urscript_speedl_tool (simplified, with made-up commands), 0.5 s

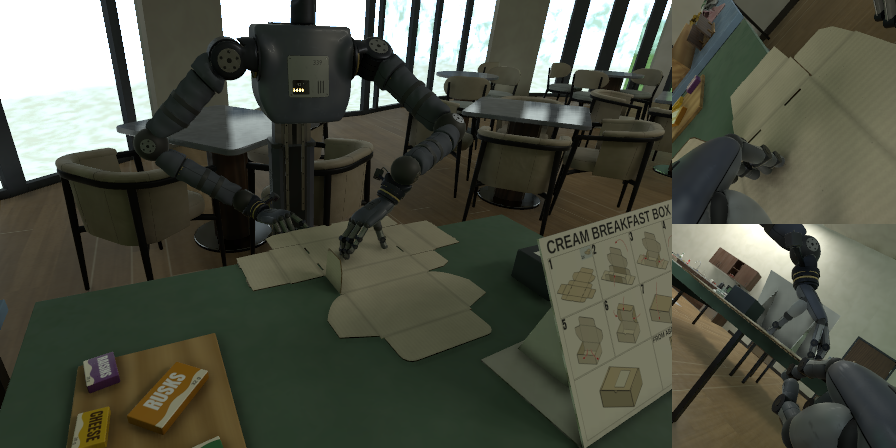R -98 591 1081, 52 75 -41, 59 -66 -46, 0, tips 33 78 94, 29 110 122, 5 41 64, -10 37 59, -22 37 55. L 88 517 922, 4 99 -13, 91 2 40, 96, tips 15 13 123, 21 -103 125, 4 -105 124, -12 -107 122, -28 -105 102. Base. Camera 1311, 1 44 90, 100 -3 0

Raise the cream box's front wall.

right: speedl(in_tool([-0.007, 0.010, 0.015, -0.02, 0.00, 0.00]), a=5)
right: rq_move(255)
right: set_thumb([0.000, 0.000, 0.000])
right: set_index([0.000, 0.000, 0.000])
right: set_middle([0.000, 0.000, 0.000])
right: set_ring([0.000, 0.000, 0.000])
right: set_little([0.000, 0.000, 0.000])
left: speedl(in_tool([0.000, -0.001, 0.004, 0.00, 0.00, 0.00]), a=5)
left: rq_move(0)
left: set_thumb([0.001, -0.001, 0.002])
left: set_index([-0.001, -0.005, -0.001])
left: set_middle([0.000, -0.003, 0.002])
left: set_ring([0.000, 0.000, 0.000])
left: set_little([0.000, 0.000, 0.000])
set_base([0.000, 0.000, 0.000])
